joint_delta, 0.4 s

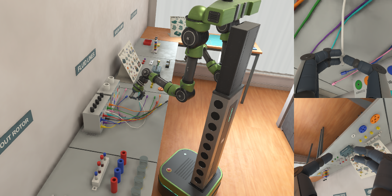R joints 16 -16 141 -30 -97 -95, 399 -339 1087, 47 6 -88, 17 97 16, 47, tips 0 -33 130, 12 32 131, -12 31 130. L joints -5 -6 103 -38 -81 -101, 471 253 904, 11 -3 -99, 33 95 0, 2, tips 0 8 125, 12 -11 130, -12 -11 130. Torso joints 758. Base. Camera -547 1418 1895, 52 -67 -53, -76 -65 7

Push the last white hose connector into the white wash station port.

R500500500500500500501t500499500i500500500m500500500 L644585406470381648498t500482487i500518488m500518489 B500500500
